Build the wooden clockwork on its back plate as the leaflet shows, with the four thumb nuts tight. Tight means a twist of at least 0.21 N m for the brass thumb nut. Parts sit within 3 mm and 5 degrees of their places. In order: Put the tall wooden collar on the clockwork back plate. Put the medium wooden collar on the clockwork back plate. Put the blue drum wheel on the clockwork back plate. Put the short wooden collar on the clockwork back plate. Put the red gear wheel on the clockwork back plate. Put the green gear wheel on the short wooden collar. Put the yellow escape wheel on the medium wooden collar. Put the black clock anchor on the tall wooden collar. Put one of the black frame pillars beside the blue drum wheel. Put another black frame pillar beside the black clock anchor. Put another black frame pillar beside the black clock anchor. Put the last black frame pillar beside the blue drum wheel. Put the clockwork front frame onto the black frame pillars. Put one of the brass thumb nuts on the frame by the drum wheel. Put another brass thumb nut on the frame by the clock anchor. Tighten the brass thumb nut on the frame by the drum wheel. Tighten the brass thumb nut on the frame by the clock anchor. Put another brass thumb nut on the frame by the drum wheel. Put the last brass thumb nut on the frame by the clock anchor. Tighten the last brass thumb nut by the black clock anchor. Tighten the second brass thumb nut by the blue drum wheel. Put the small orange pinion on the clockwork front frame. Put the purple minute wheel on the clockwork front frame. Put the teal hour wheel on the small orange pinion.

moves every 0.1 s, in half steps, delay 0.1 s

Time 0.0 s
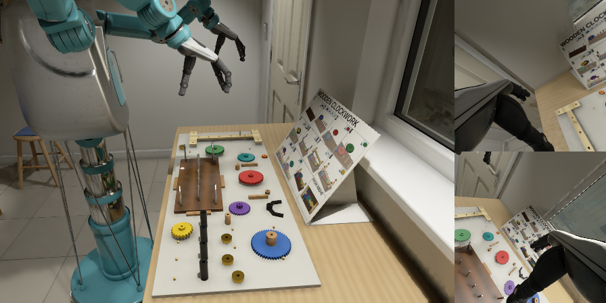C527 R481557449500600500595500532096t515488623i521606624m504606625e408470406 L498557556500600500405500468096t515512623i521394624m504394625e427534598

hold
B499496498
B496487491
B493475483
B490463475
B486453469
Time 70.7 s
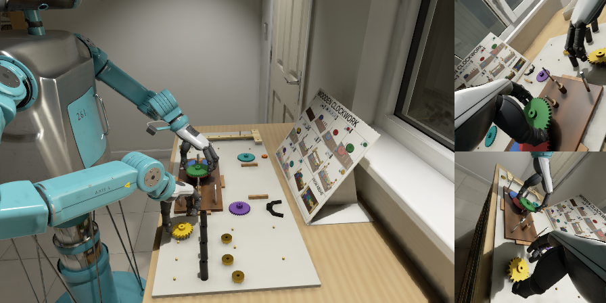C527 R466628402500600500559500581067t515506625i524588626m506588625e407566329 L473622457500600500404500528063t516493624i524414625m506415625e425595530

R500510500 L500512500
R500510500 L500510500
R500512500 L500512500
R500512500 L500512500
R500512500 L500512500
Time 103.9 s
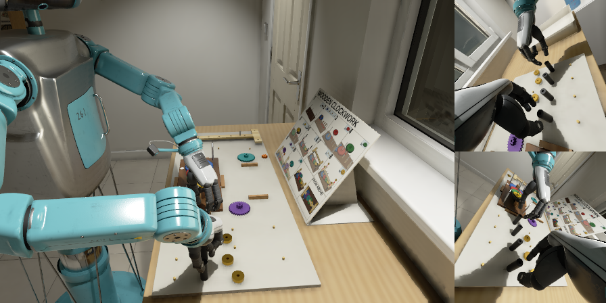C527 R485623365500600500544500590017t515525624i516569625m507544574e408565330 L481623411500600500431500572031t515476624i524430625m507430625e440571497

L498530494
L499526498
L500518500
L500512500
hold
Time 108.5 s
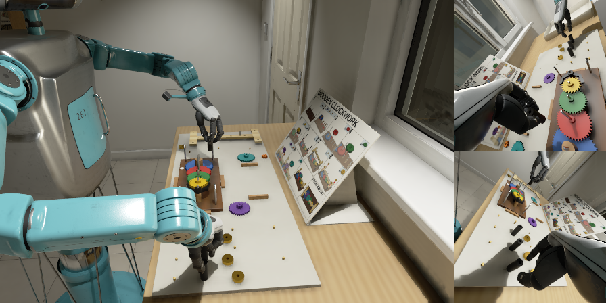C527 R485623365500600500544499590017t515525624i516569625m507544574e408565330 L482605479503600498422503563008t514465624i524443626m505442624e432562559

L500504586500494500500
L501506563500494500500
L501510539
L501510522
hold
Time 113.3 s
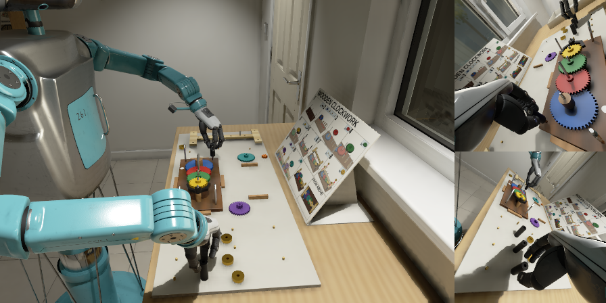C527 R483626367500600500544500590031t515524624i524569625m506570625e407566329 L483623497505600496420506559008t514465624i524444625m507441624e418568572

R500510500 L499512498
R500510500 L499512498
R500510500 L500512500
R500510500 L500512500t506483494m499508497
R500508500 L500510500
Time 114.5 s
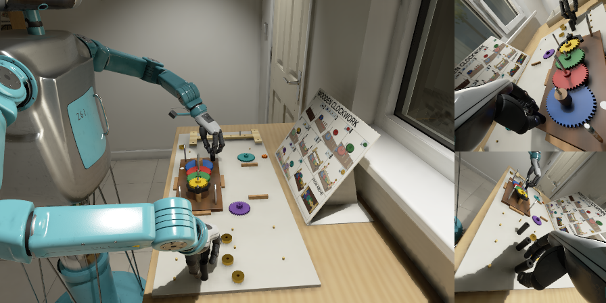C527 R483629367500600500544500590027t516526624i524567626m506568625e407567330 L483627497505600496420506559008t515466624i524444626m506442625e417570571

Rt500503500i500495500m500496500 Lt500501500i499498500m500498500
Rt500503500i500495500m500496500 Lt500502500i500498499m500497500
Rt500503500i500495500m500496500 Lt500502500i500497500m500497500
Rt499503500i500494500m500496500 Lt501507500i500490499m500492500
Rt499503500i500494500m500496500 Lt501505500i500492500m500494500
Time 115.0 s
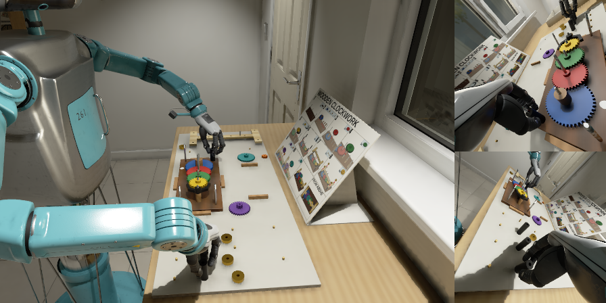C527 R483629367500600500544500590016t516530624i524560626m506563625e407567330 L483627497505600496420506559014t514469624i524440626m506438625e417570571

Rt500504500i500499499m500495500
Rt500499500i500500499m500495500
Rt501503499i499496499m500499499
Rt501509497i499492498m500498498
R500502500t501515495i498491497m500496497
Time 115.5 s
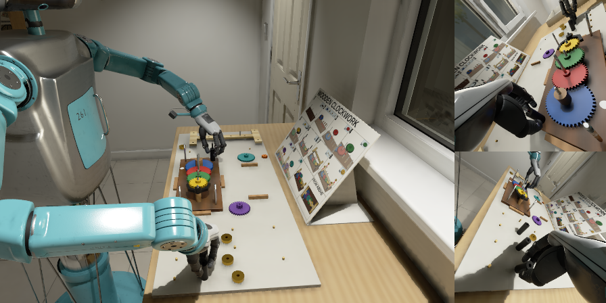C527 R483629367500600500544500590011t515531624i524557626m506558625e407567330 L483627497505600496420506559026t515474624i524433626m506432625e417570571

Rt501514496m500495498
Rm500495498
Ri498492498
Rt502512497
hold
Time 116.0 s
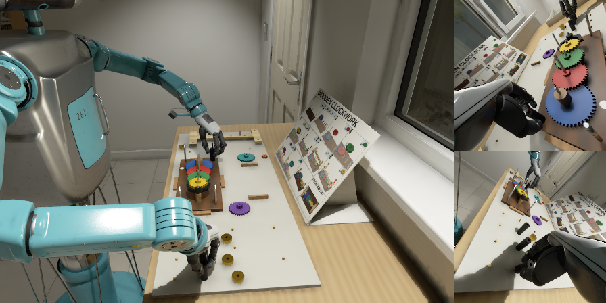C527 R483629367500600500544500590009t515534624i524556626m506558625e407567330 L483627497505600496420506559026t515474624i524433626m506432625e417570571

L500494500e501490502
L500484500e501486504
L500468500e502484506
L500452500e503480508
R502496499t501513496i498491496m499494497 L503438510500496500500e499470513
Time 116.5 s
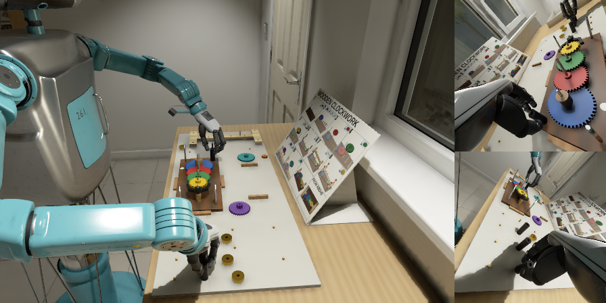C527 R483629367500600500544500590009t515534624i524556626m506558625e407567330 L482622497505600496420506559026t515474624i524433626m506432625e418566572

R502490499 L504432529500490503500
R500478500 L503440552501486504500
R498466501500498500500 L505456575502484503500
R497454510500494500500 L507474589502484503500
R493444525501486502500t502512496i499492497 L509486595501482504500
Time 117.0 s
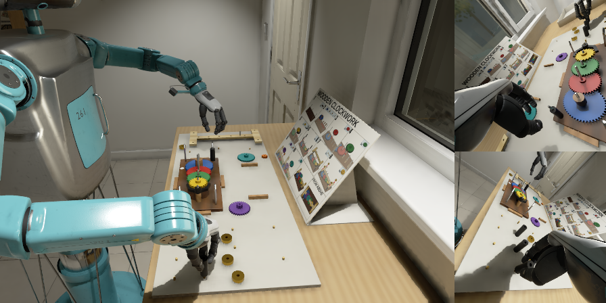C527 R483625367500600500544500590008t514534624i524556625m505558625e407565329 L483608508503600497414504551026t515474624i524433626m506432625e414559578

R484440543501476502500 L507494589501482504500
R478444562503470500500 L506502574502484503500
R473452579503466500500 L504508554504488502500
R469462591501464502500e532506517 L503514532502492503500
R467472598501464502500e538510522 L502512516501494502500
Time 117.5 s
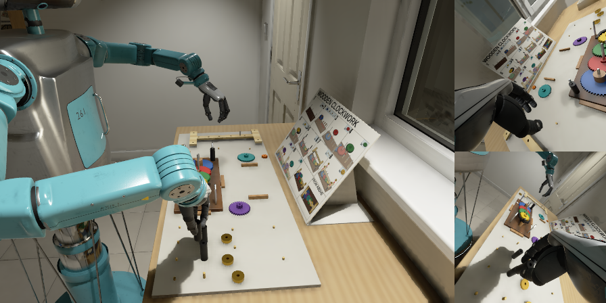C527 R478609383500600501519499598008t515534624i525555625m505558625e412564331 L485607530501600499407501538026t515474624i524433626m506432625e405556584

R466480600503466500500
R465486599503468500500
R465490599503466500500 L500500500
R467496598503464500500
R469500594503464500500
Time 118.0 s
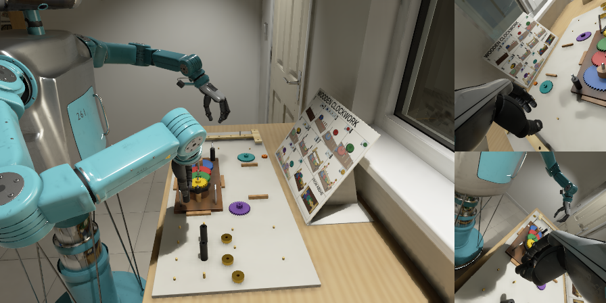C527 R469605408499600502490498600008t515534624i525555625m505558625e422568339 L485609531500600500407500536026t515474624i524433626m506432625e405556584

R473504576503466500500
R480506554503472500500
R487508537503480500500
R492510523502486499500
R495510513500492500500
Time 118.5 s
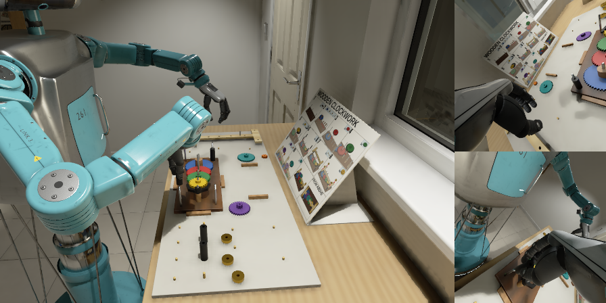C527 R463606426498600504463496593008t515534624i525555625m505558625e432574351 L485609531500600500407500536026t515474624i524433626m506432625e405556584

R497506507
hold
hold
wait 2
R500500500499500498500
R498502501496500498500
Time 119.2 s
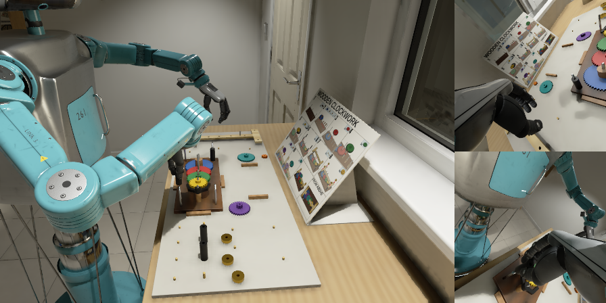C527 R463607428498600503460496591008t515534624i525555625m505558625e433575352 L485609531500600500407500536026t515474624i524433626m506432625e405556584

R498504501494500499500
R498508501
R500510500
R499510498
R500508500
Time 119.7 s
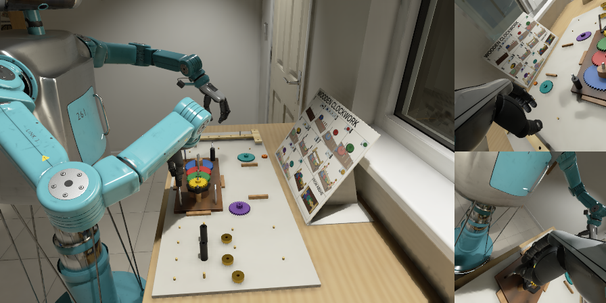C527 R462609428499600501460499591008t515534624i525555625m505558625e433575353 L485609531500600500407500536026t515474624i524433626m506432625e405556584

R500506500
R500506500
R500510500
R500512500
R500510500
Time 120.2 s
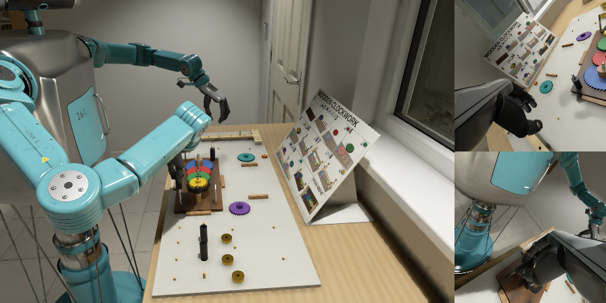C527 R462611428499600501460499591008t515534624i525555625m505558625e432576353 L485609531500600500407500536026t515474624i524433626m506432625e405556584

R500510500
R500512500
R500512500
R500514500t503513496i497492497
R500500500t503516494i497490496m500493497
